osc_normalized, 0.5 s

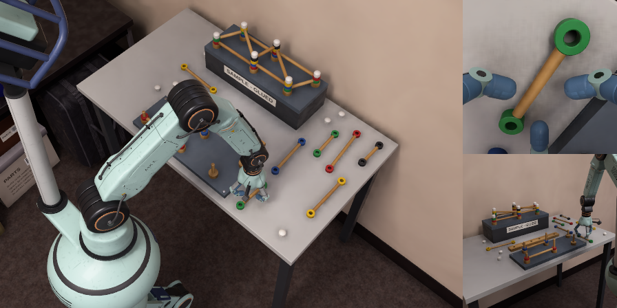R 418 -146 22, 0 0 -100, 0 100 0, 46, tips 0 -31 133, 27 16 133, -27 15 133. Base. Camera -245 -716 1576, 39 39 -83, 70 -71 -1

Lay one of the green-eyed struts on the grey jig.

[-0.005, 0.004, -0.136, 0.002, -0.013, -0.014, 0.86, 0.000, 0.111, 0.001, -0.095, -0.053, 0.001, 0.100, -0.057, 0.007, 0.000, 0.000, 0.000]
